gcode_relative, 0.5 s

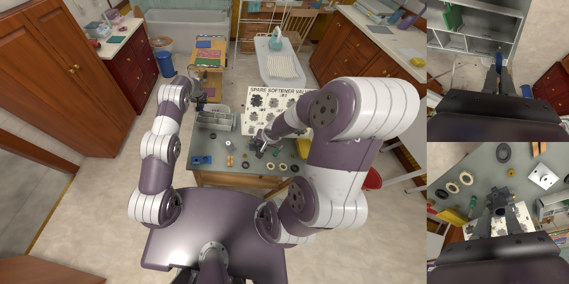R 405 -188 179, 33 -9 -94, 25 97 0, 32. L 683 167 128, 35 -2 -93, 5 100 0, 11. Base. Camera 12 8 774, 53 6 -85, 12 -99 0

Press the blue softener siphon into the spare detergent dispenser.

T2 G91 G1 X2.5 Y0.7 Z-6.8 A0.1 B0.6 C0.6 S0.0
